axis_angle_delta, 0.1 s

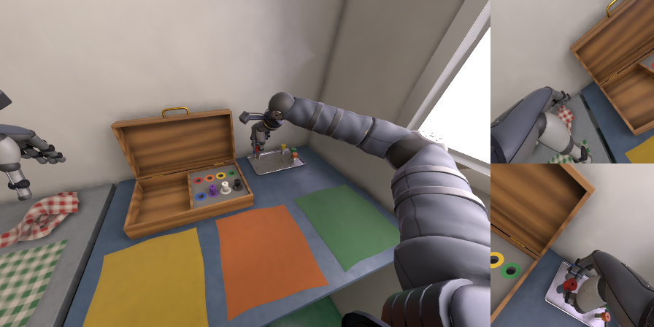R 627 -264 137, 0 0 -100, 100 -1 0, 16, tips 14 31 123, 23 62 125, 6 62 125, -10 42 56, -22 42 51. L 520 279 255, 0 0 -100, -100 0 0, 96, tips 15 12 123, 21 -106 124, 4 -106 125, -13 -107 122, -28 -104 102. Base. Head -20 37. Camera 132 -30 479, 75 -27 -61, -34 -94 0

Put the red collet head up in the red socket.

right position: -0.5 3.9 0.0; rotation: -0.04 1.00 0.02 0.1; gripper: 0.1; thumb: 0.1 0.9 -0.3; index: -0.1 -0.5 -0.1; middle: 0.0 -0.3 -0.1; ring: -0.1 0.0 0.1; little: 0.0 0.0 0.0
left position: 0.0 0.0 0.0; rotation: -0.94 -0.11 0.32 0.1; thumb: 0.0 0.0 0.0; index: 0.0 0.0 0.0; middle: 0.0 0.0 0.0; little: 0.0 0.0 0.0
base: 0.0 0.0 0.0
